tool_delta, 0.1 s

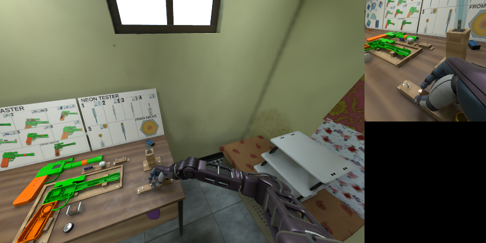R -132 533 257, -58 68 -45, -61 0 79, 7, tips 12 26 105, 13 53 105, 6 37 62, -8 34 55, -18 33 50. Base. Camera 560, 0 60 80, 100 0 0

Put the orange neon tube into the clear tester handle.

R499500502500500500499t500499499i500500500m500500500r500500500l501500499 B500500500
